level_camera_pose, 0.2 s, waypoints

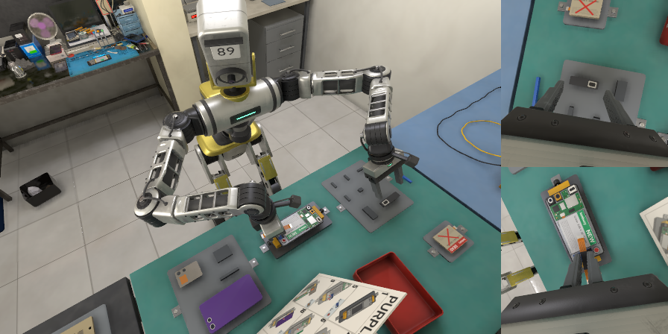R 31 690 344, 30 95 11, 34 0 -94, 12. L 389 694 473, 36 90 -25, -84 20 -50, 74. Base. Camera 763, -5 76 64, 100 7 0
R508672336530595511534500406012 L597674368536590475416520450074 B500500500

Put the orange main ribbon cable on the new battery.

R519674340528595515548499412009
